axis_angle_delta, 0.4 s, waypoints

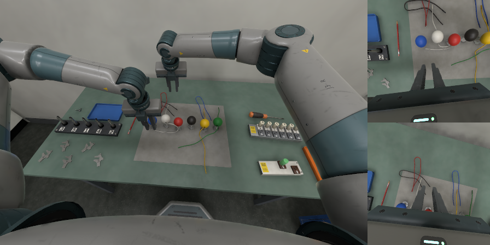R 698 98 172, 27 3 -96, 9 -100 0, 24. L 474 176 140, 12 1 -99, 9 -100 0, 20. Base. Camera 130 7 646, 60 4 -80, 7 -100 0

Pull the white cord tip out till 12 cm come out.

done
